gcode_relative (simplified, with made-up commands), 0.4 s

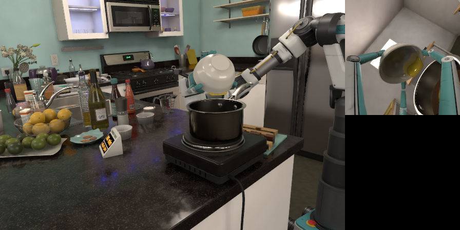R 676 -48 279, 27 92 27, 8 26 -96, 107, tips 0 -59 198, 50 31 199, -52 34 199. Base. Camera 1134 529 371, -45 -85 -28, -87 48 -5

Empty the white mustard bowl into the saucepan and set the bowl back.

G91 G1 X0.0 Y0.1 Z0.2 A0.6 B-0.2 C0.2 S92.2
